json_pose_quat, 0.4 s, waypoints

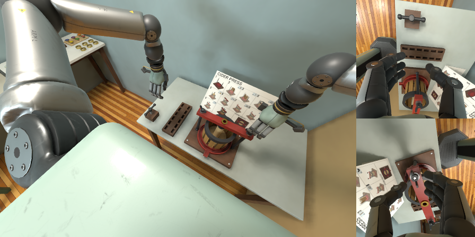R 515 -138 319, -1 0 -100, -97 23 1, 37, tips 0 -28 145, 23 26 147, 0 27 146, -23 27 146. L 479 374 311, 0 -1 -100, 100 3 0, 44, tips 0 31 145, 23 -30 147, 0 -30 146, -23 -30 147. Base. Camera 114 38 800, 45 28 -85, 52 -85 0
{"right": {"position": [0.515, -0.138, 0.319], "rotation": [0.002, 0.621, -0.784, -0.002], "gripper": 0.037, "thumb": [0.000, -0.028, 0.145], "index": [0.023, 0.026, 0.147], "middle": [0.000, 0.027, 0.146], "ring": [-0.023, 0.027, 0.146]}, "left": {"position": [0.479, 0.374, 0.311], "rotation": [0.004, 0.697, 0.717, -0.002], "gripper": 0.044, "thumb": [0.000, 0.031, 0.145], "index": [0.023, -0.030, 0.147], "middle": [0.000, -0.030, 0.146], "ring": [-0.023, -0.030, 0.147]}, "base": [0.000, 0.000, 0.000]}

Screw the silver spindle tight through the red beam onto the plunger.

{"right": {"position": [0.507, -0.207, 0.364], "rotation": [0.003, 0.585, -0.811, -0.003], "gripper": 0.035, "index": [0.023, 0.026, 0.146], "middle": [0.000, 0.026, 0.146]}, "left": {"position": [0.467, 0.435, 0.265], "rotation": [0.001, 0.481, 0.877, -0.002], "thumb": [0.000, 0.032, 0.145], "ring": [-0.023, -0.029, 0.146]}}
